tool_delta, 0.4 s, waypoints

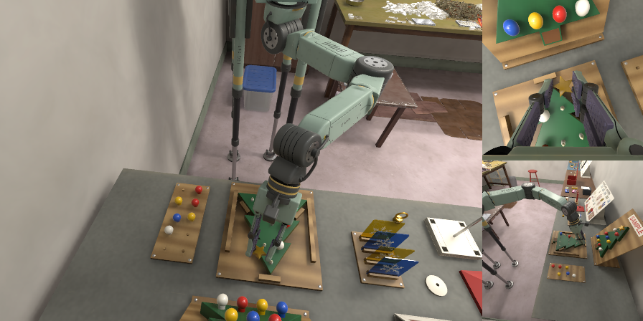R 66 541 224, -22 86 -47, -91 0 41, 29. Camera 1392, 3 74 67, 100 -4 0

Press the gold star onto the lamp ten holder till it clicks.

R486469505500500500471
